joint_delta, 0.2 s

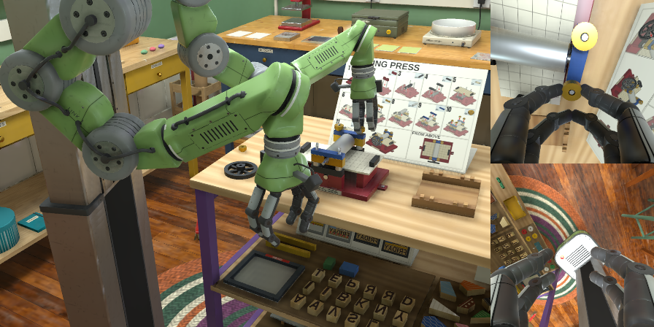R joints -3 -53 83 86 111 158 -115, 342 -192 196, 0 0 -100, -65 -76 0, 48, tips 18 -32 146, 18 32 147, -18 32 146, -18 -32 147. L joints 36 7 35 69 134 136 -3, 473 453 137, 12 -2 -99, 15 99 0, 18, tips 19 16 147, 18 -18 146, -18 -5 143, -18 5 142. Torso joints 825. Base. Camera 479 -991 715, -22 87 -43, 97 22 -4

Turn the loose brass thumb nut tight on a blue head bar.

R501499500501501500499501t500499500i500500500m500500500r500500500 L504485549450505520208486t500475488i500533483m500520488r500479488 B500500500
